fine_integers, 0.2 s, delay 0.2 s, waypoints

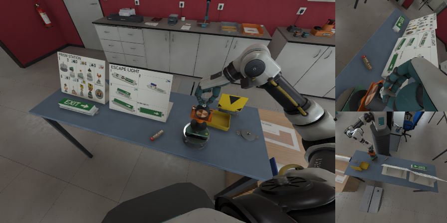R 392 -293 296, -2 0 -100, 57 82 -1, 8, tips 15 35 124, 24 58 125, 5 58 125, -10 43 56, -22 42 51. Base. Camera 67 -29 674, 63 -19 -75, -30 -96 0
39189,-29304,29590,-9356,-29788,15,791,1452,3514,12434,2434,5768,12487,513,5843,12467,-1028,4304,5577,-2188,4160,5124,0,0,0

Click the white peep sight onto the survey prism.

39167,-29251,28973,-9325,-29823,25,0,1649,5205,11841,2170,4934,12234,528,5155,12199,-967,4181,5679,-2118,4069,5204,-12,-20,1
